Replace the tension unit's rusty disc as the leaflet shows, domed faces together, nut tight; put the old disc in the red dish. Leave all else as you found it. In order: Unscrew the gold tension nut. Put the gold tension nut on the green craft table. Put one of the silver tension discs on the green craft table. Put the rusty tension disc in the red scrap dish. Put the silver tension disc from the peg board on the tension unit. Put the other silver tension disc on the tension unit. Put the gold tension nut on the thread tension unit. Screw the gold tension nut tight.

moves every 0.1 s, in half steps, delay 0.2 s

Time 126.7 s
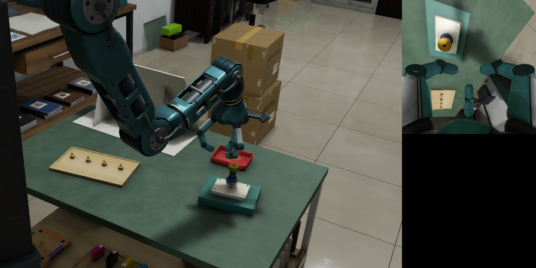C529 R528675545489598483447480418045t500469637i527515636m473515636e481634496

hold
hold
hold
hold
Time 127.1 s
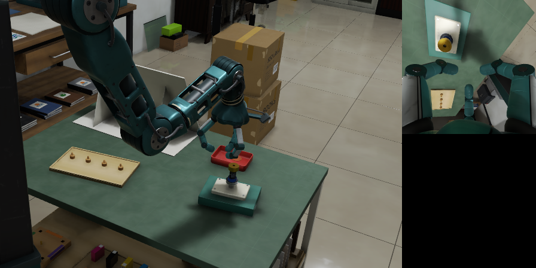C529 R528675545489598482447479418045t500469637i527515636m473515636e481634496

hold
hold
hold
hold
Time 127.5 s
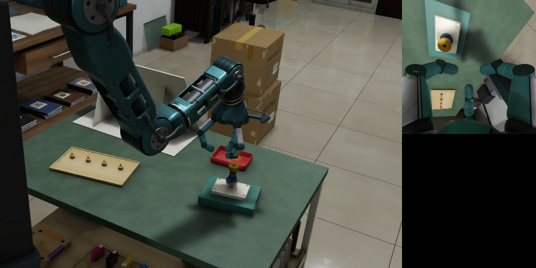C529 R528675546489598482447479418045t500469637i527515636m473515636e481634496

hold
hold
hold
hold
